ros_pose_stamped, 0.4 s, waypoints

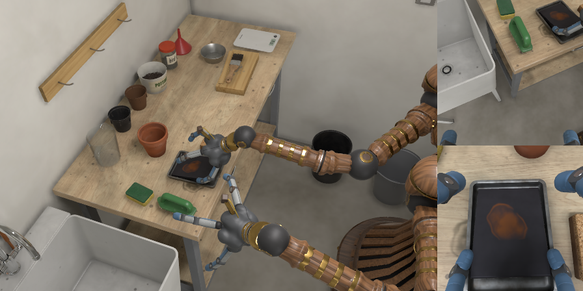R 915 216 79, 73 1 -69, -47 -72 -51, 147, tips 0 -82 179, 82 0 179, 9 85 178, -85 -8 178. L 677 576 276, 73 -34 -59, 9 -81 58, 195, tips 0 137 158, 138 0 161, 0 -137 162, -137 0 162. Camera 330 1257 1455, 28 -61 -74, -93 -37 -5
right_pose: {position: {x: 0.9152, y: 0.2156, z: 0.0793}, orientation: {x: -0.852, y: 0.344, z: -0.365, w: 0.153}}
right_gripper: {position: 0.1473}
right_thumb: {thumb_x: 0.0000, thumb_y: -0.0823, thumb_z: 0.1788}
right_index: {index_x: 0.0821, index_y: 0.0000, index_z: 0.1788}
right_middle: {middle_x: 0.0092, middle_y: 0.0846, middle_z: 0.1779}
right_ring: {ring_x: -0.0852, ring_y: -0.0081, ring_z: 0.1778}
left_pose: {position: {x: 0.6773, y: 0.5756, z: 0.2764}, orientation: {x: 0.876, y: 0.160, z: 0.370, w: 0.265}}
left_gripper: {position: 0.1954}
left_thumb: {thumb_x: 0.0000, thumb_y: 0.1367, thumb_z: 0.1585}
left_index: {index_x: 0.1384, index_y: 0.0000, index_z: 0.1615}
left_middle: {middle_x: -0.0002, middle_y: -0.1372, middle_z: 0.1620}
left_ring: {ring_x: -0.1370, ring_y: -0.0002, ring_z: 0.1622}

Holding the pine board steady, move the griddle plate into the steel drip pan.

right_pose: {position: {x: 0.9183, y: 0.2160, z: 0.0860}, orientation: {x: -0.851, y: 0.349, z: -0.362, w: 0.151}}
right_gripper: {position: 0.1207}
right_thumb: {thumb_x: 0.0000, thumb_y: -0.0862, thumb_z: 0.1788}
right_index: {index_x: 0.0867, index_y: 0.0000, index_z: 0.1789}
right_middle: {middle_x: -0.0297, middle_y: 0.0514, middle_z: 0.1731}
right_ring: {ring_x: -0.0511, ring_y: 0.0308, ring_z: 0.1729}
left_pose: {position: {x: 0.6770, y: 0.5755, z: 0.2767}, orientation: {x: 0.876, y: 0.158, z: 0.369, w: 0.266}}
left_thumb: {thumb_x: 0.0000, thumb_y: 0.1365, thumb_z: 0.1586}
left_index: {index_x: 0.1384, index_y: 0.0000, index_z: 0.1616}
left_middle: {middle_x: -0.0002, middle_y: -0.1381, middle_z: 0.1613}
left_ring: {ring_x: -0.1381, ring_y: -0.0003, ring_z: 0.1613}
